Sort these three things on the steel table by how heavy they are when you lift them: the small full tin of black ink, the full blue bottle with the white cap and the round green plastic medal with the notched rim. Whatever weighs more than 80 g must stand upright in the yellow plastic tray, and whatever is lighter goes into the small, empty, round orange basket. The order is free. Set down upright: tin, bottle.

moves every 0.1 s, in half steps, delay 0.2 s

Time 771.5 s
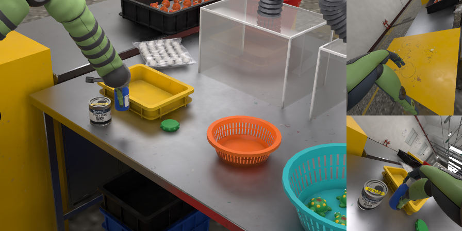C529 R460716669503593537508463593040t515515648i524574644m506568643e418598586 L293672698500600500498500400118t515527641i523390644m506390644e237572606

R567472580
R574486590
R576508591501502499500
R571530587
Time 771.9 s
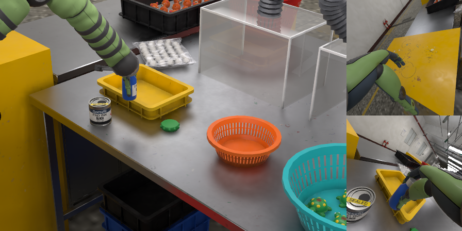C529 R470710680502593537509463592040t515515648i524574644m506568643e419603592 L293672698500600500498500400118t515527641i523390644m506390644e237572606

R560560570
R546582553t502513500i498487497
R527584532
R514574514
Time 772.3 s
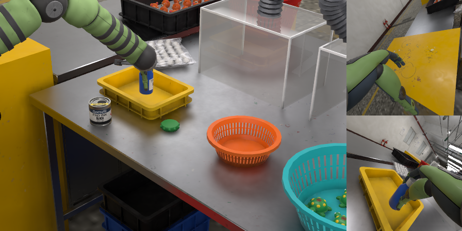C529 R482717695503593537509463592041t514515648i524574644m506568643e423620602 L293672699500600500498500400118t515527641i523390644m506390644e237572606

R504554504
R501536499
R499518499
R499506499
